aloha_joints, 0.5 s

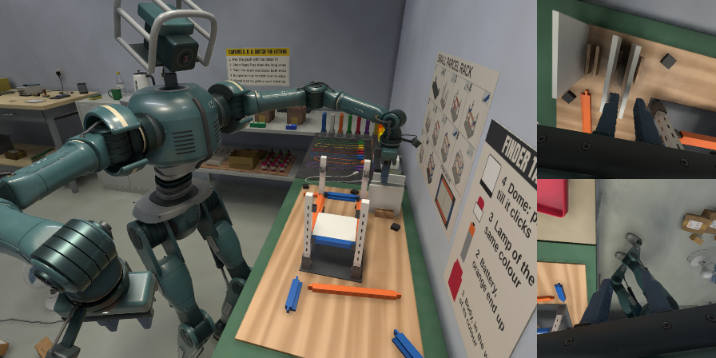R joints 88 69 -81 77 -76 110 -120, 423 -442 238, -27 23 -94, -74 -67 5, 41. L joints 97 50 -111 58 -77 80 -155, 557 442 159, -1 -1 -100, 33 -94 0, 21. Torso joints 422. Base. Camera 799 -570 645, -54 72 -45, 81 59 -3
[1.700, 0.876, -1.939, 1.015, -1.348, 1.395, -2.703, 0.20, 1.538, 1.201, -1.410, 1.343, -1.325, 1.924, -2.087, 0.37, 0.422, 0.000, 0.000, 0.000]

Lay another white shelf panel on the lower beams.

[1.693, 0.874, -1.940, 1.017, -1.353, 1.381, -2.699, 0.20, 1.538, 1.201, -1.410, 1.342, -1.325, 1.924, -2.088, 0.37, 0.422, 0.000, 0.000, 0.000]
